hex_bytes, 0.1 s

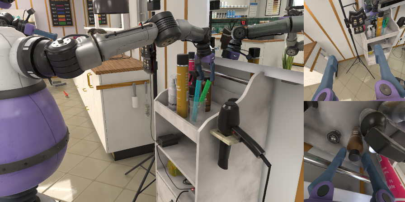R 263 263 1139, 19 97 18, -68 0 73, 43. L -470 49 1173, 88 35 30, 33 -1 -95, 100. Camera 1246, -1 31 95, 100 3 0

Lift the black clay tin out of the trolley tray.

7F57D478181480384E517800800800800800800000
